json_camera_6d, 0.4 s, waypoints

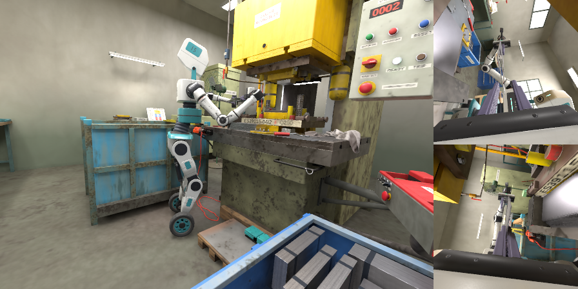R 209 -384 1503, -31 -15 94, -3 99 15, 2. L 158 -437 1788, -20 15 -97, 4 -99 -16, 36. Base. Camera 890, 4 -99 -16
{"right": {"position": [0.209, -0.384, 1.503], "rotation": [0.949, -0.016, 0.314, -0.032, 0.989, 0.146], "gripper": 0.002}, "left": {"position": [0.158, -0.437, 1.788], "rotation": [0.979, 0.075, -0.191, 0.045, -0.986, -0.158], "gripper": 0.036}, "base": [0.000, 0.000, 0.000]}

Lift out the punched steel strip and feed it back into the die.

{"right": {"position": [0.179, -0.388, 1.494], "rotation": [0.883, -0.041, 0.468, -0.036, 0.987, 0.155], "gripper": 0.000}, "left": {"position": [0.158, -0.438, 1.787], "rotation": [0.979, 0.074, -0.191, 0.044, -0.987, -0.158], "gripper": 0.036}, "base": [0.000, 0.000, 0.000]}
